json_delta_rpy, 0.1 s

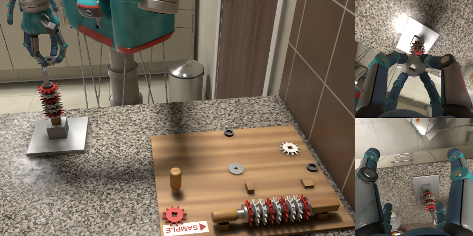R 350 60 1178, 0 0 -100, 0 100 0, 126, tips 0 -73 123, 72 0 123, 0 72 123, -72 0 123. L 445 310 1157, -2 -1 -100, 82 57 -2, 34, tips 0 23 123, 24 0 123, 0 -24 123, -24 0 122. Base. Camera 800 1115 1568, -57 -57 -59, -70 71 0

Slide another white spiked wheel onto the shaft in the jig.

{"left": {"position": {"x": 1.6, "y": -9.4, "z": -3.3}, "rotation": {"roll": 0.0, "pitch": 0.0, "yaw": 0.3}, "grip": 0.15, "index": {"index_x": 0.4, "index_y": 1.0, "index_z": 0.3}, "ring": {"ring_x": -0.2, "ring_y": 1.0, "ring_z": 0.6}}}
